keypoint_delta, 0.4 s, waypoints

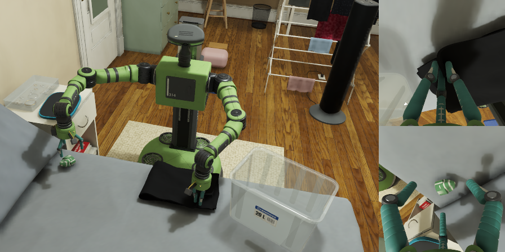R -507 1098 1281, 0 100 0, -35 0 -94, 102. L 115 1170 1058, -1 100 -9, -98 0 17, 18. Camera 1222, 4 58 81, 100 -6 0

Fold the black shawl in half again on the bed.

R500500500 L500500500500500500500500500
